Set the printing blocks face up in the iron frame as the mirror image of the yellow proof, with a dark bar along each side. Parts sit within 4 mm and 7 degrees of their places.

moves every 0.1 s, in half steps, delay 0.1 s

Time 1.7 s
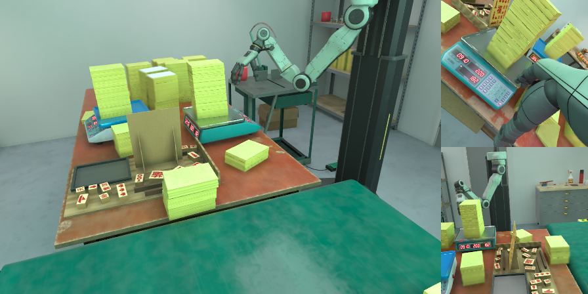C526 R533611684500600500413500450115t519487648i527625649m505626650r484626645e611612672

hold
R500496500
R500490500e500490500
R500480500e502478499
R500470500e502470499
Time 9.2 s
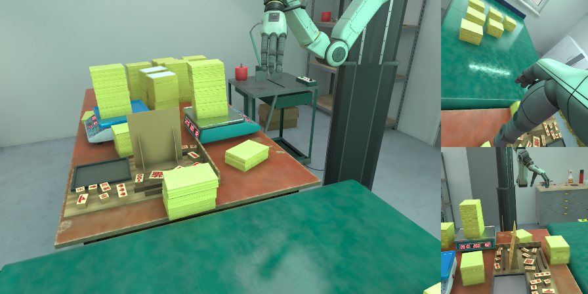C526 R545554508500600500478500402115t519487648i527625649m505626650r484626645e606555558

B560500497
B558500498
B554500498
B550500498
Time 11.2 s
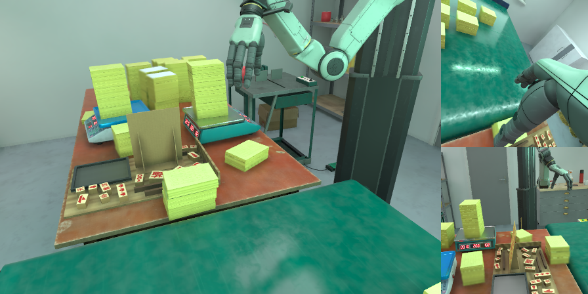C526 R519553471500600500463500407115t519487648i527625649m505626650r484626645e587555510

B506499439
R498500501 B506499437
B506499436
B507499435
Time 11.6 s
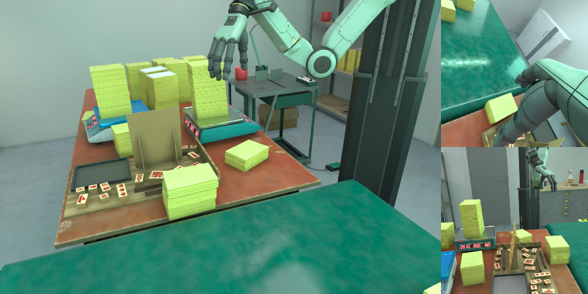C526 R508554495500600500446500416115t519487648i527625649m505626650r484626645e582555520

B506499437
B506499439
B506499442
B506499446
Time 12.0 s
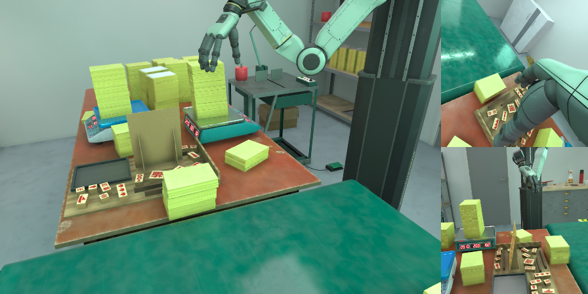C526 R501554522500600500430500428115t519487648i527625649m505626650r484626645e579555532

B505500451
R502500499 B504500457
B503500464
B502500471
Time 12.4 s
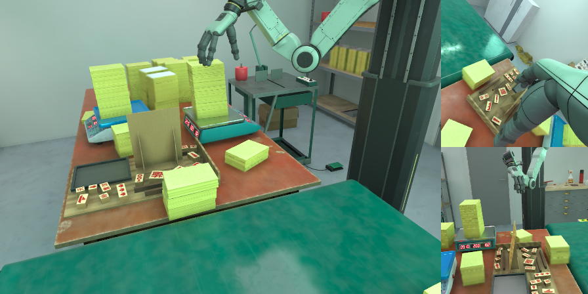C526 R500554544500600500420500440115t519487648i527625649m505626650r484626645e578555542

B502500479
R501500497 B501500487
R500500496
hold
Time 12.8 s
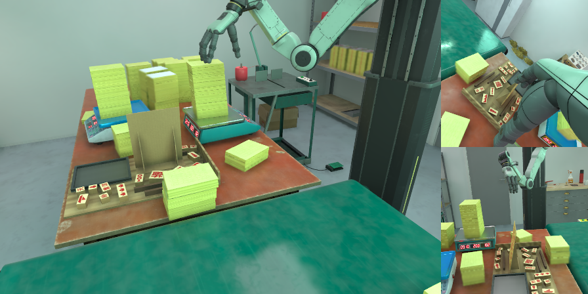C526 R501554554500600500416500445115t519487648i527625649m505626650r484626645e579555546

hold
hold
hold
R505538497502518495500
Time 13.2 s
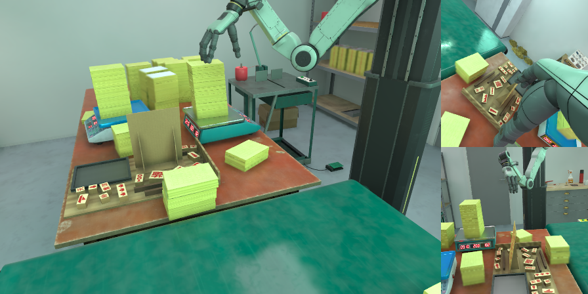C526 R501554553500600500416500446115t519487648i527625649m505626650r484626645e579555546

R510578494506538490500
R516604491507550487500
R518612492506556485500
R519618494505558484500
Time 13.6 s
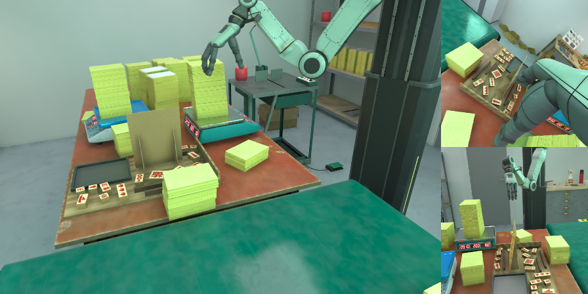C526 R503568553507600502406507468115t519487648i527625649m505626650r484626645e587562539

R516618496505558484500
R517618497502558483500
R519620496498556485500
R519620496497556486500
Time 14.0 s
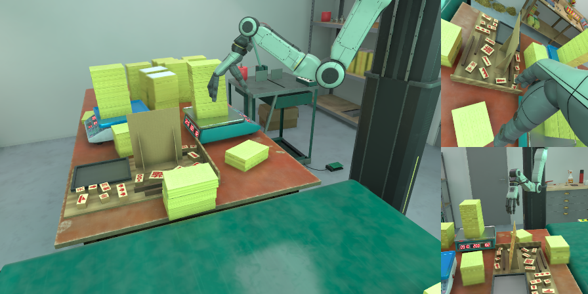C526 R507594552521598497403521511115t519487648i527625649m505626650r484626645e599568530

R519618496496558484500
R519618496494558485500
R518612499493554488500
R515592498494544490500
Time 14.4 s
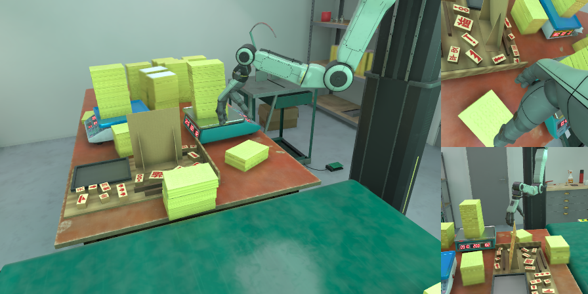C526 R512620550528594482420534550115t519487648i527625649m505626650r484626645e604570526

R512566498494532494500
R509542500496522497500
R507526501499514498500
R503512501
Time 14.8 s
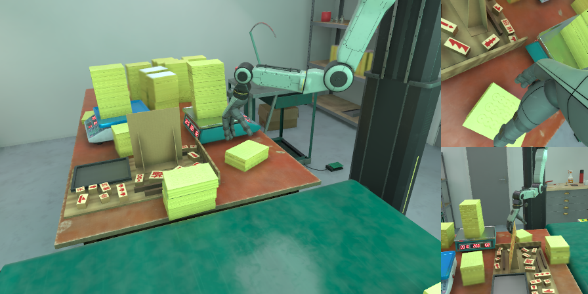C526 R514635550528591470438541567115t519487648i527625649m505626650r484626645e604570526

R501504497
hold
R500500500
hold
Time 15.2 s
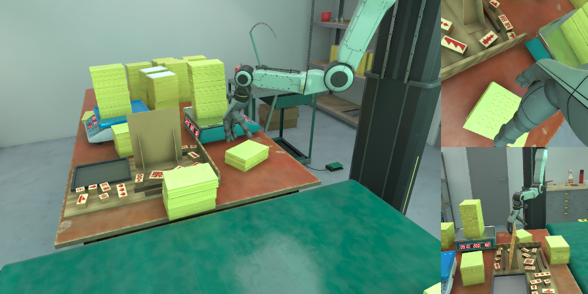C526 R515637549527591469440541569115t519487648i527625649m505626650r484626645e604570526

hold
R505526497500504500500
R510552494500508500500
R509570492
R504570495
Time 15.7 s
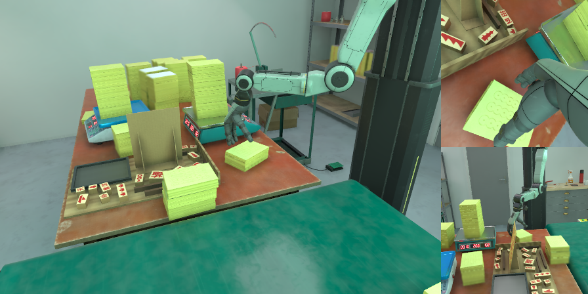C526 R516643549526591469442541570115t519487648i527625649m505626650r484626645e604570526

R509546491
R515518485
R524504477501504502500
R531500469501506502500
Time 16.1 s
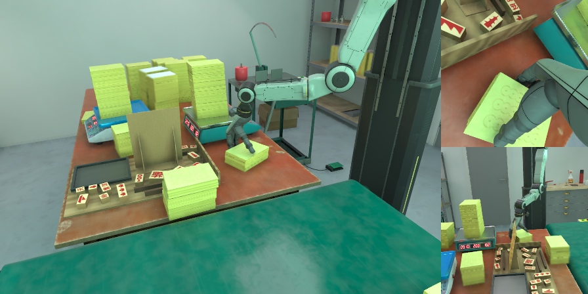C526 R518653547526591468442541571115t519487648i527625649m505626650r484626645e605571525

R541500454500508500500
R548500446499510498500
R548500443497512499500m500499500
R547500441498512501500
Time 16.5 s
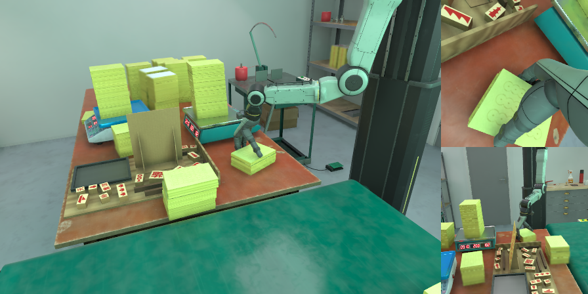C526 R526653537524592467447540574115t519487648i527625649m505627650r484627645e616573521

R546500440500514500500
R546500440499516498500m500498500
R543500437497516499500
R540502436497518499500
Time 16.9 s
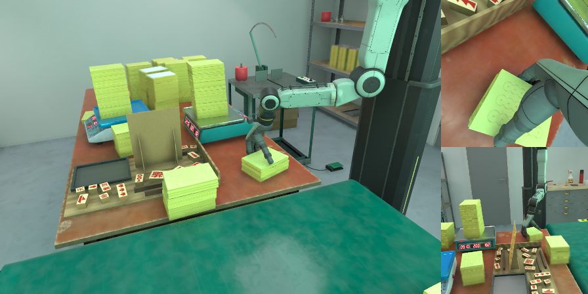C526 R536653524519592465455540580115t519487648i527625649m505626650r484627645e627574519

R540502436499520498500m500499501
R536500434499522498500
R533500431497524499500
R529500433497524499500
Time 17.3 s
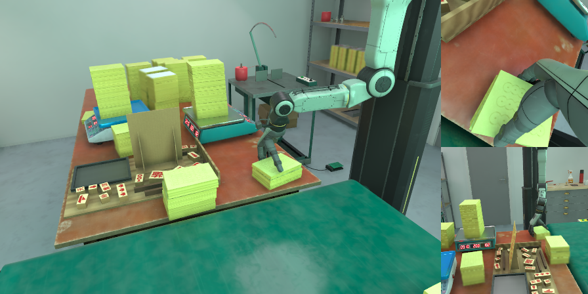C526 R545653509514592463468540586115t519487648i527625649m505626650r484627645e634574519

R523500443497520499500m500499500
R517500456497516499500r500499500
R510500476499510498500
hold
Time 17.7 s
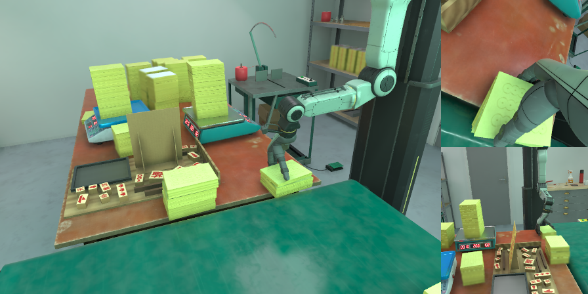C526 R550653497507592461482540590115t519487647i527625649m505626650r484627645e636574520

R497494506497500499500
R496484514
R497468511m500500499
R497454504m500501500
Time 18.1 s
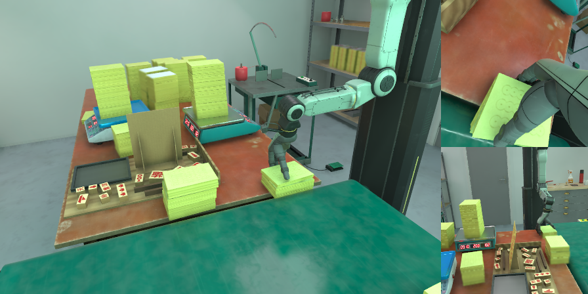C526 R550651497507591460483541590115t519487647i527625649m505625650r484626645e636574520

R500444500m500501500
R502438503500496500500
R501446522503478496500
R502456540504458495500
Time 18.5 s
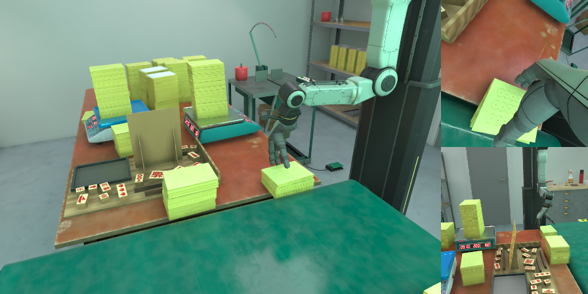C526 R550639498507591460482541590115t519487647i527625649m505626650r484626645e637574521

R502466540504456495500
R501474531505466497500
R500482521503476498500
R501490513502484499500
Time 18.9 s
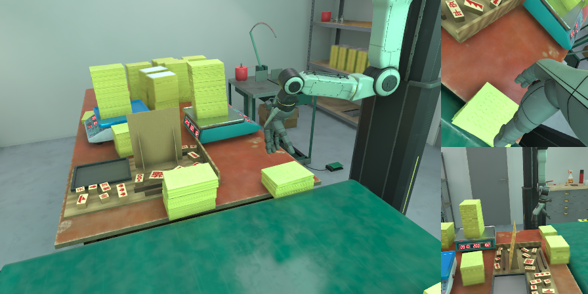C526 R551631506521592467458539582115t519487647i527625649m505626650r484626645e639574520

R499494507
R499498503502498499500
R500500500
hold
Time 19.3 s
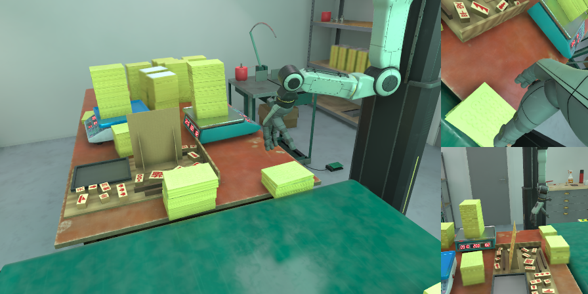C526 R551630508524592470452538579115t519487647i527625649m505626650r484626645e639574520

R495502503500498500500t500502501i500498501m500498500r500498500
R466506517503484505500t500505501i500495501m500495500r500494500
R432510534507466508500t500508501i500492501m500492500r500491500
R409512546510454510500t500510501i500491500m500490500r500490500
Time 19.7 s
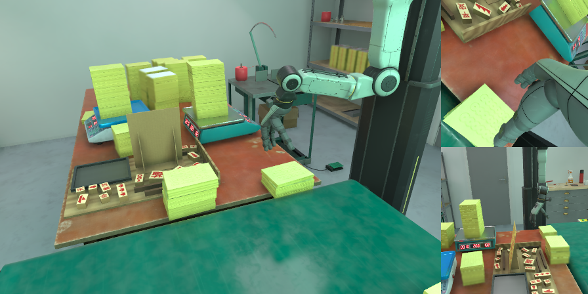C526 R548630510524593472448537577115t519489648i527622650m505623650r484623645e638574520

R400514554510448513500t500509501i500491500m500489500r500490500
R398516555509446516500t500506500i500491500m500489500r500490500
R398514555507446517500t500504499i500490500m500489500r500489500
R401514556507448517500t500503498i500490500m500490500r500489500
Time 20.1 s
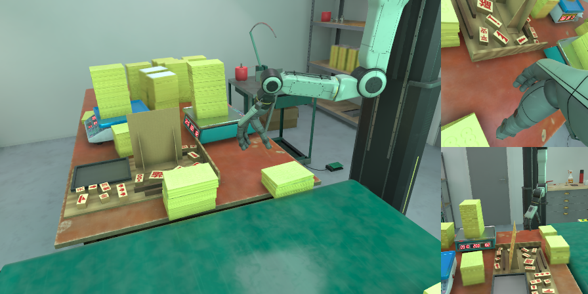C526 R527634522524596487420527553090t520501650i527610650m505610650r484610645e625574519

R403514557505448518500t500507500i500490500m500490500r500489500
R406514553504450519500t500509500i500490500m500489500r500490500
R409514551501452518500t500510500i500489500m500489500r500490500
R416512550500456516500t500510500i500489500m500489500r500489500
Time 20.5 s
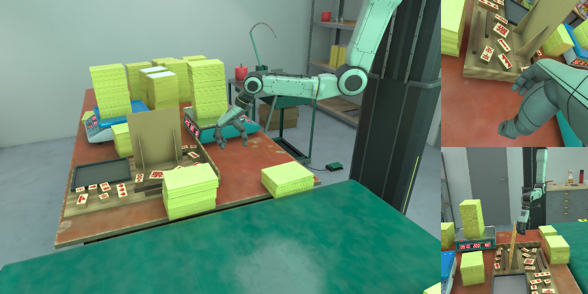C526 R505637534516599499403516517070t520508649i527597650m505596650r484596645e611572522

R421510547497458515500t500510500i500489500m500489500r500489500
R426510544497460515500t500510500i500494500m500495500r500495500
R435510539498466513500t500510500i500495500m500495500r500496500
R447508532497472511500t500511500
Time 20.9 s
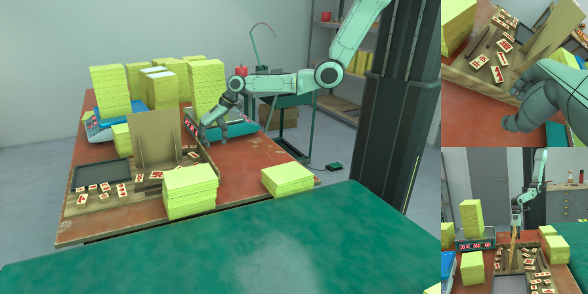C526 R486640545506600501401506484044t520520649i527583650m505583650r484583645e593566530

R463504523498480508500t500504499i500495499m500497499
R478502514498488505500t501514497i500491498m500495499
R491500505t500502500i500501500m499500500
R498500501t500505499i500499500m500499500
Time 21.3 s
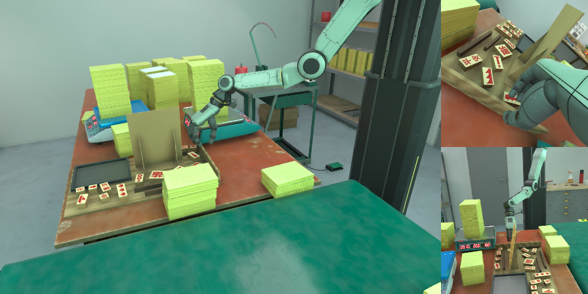C526 R477642550500600500405500468028t520531648i527577649m505579649r484581645e582560536

R500500500500500500500t499496501i500505501m500502501
hold
R499504498
R499526498m500501500
